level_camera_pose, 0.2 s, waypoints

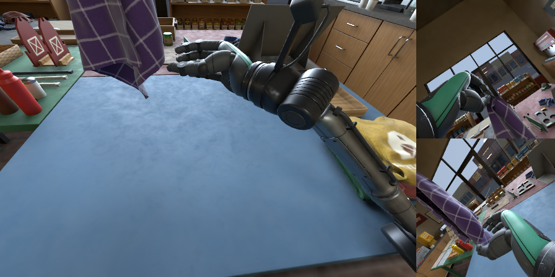R -48 125 325, -99 10 11, 11 -4 99, 43, tips 15 18 124, 21 76 126, 4 76 125, -13 76 122, -28 78 109. L -163 -204 381, 11 58 81, -6 82 -57, 0, tips 16 -45 122, 21 -56 125, 4 -55 124, -12 -52 122, -28 -53 109. Base. Head -6 30. Camera 379, 2 71 71, 100 -3 0
R488531331401510511511496599043t500500500i500500500m500500500r500500500l500500500 L459449345511558581494582443000t500500500i500500500m500500500r500500500l500500500 B500500500 E500500

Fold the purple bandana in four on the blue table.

L460449345511558581494582443001t501490496i499508497m500501499
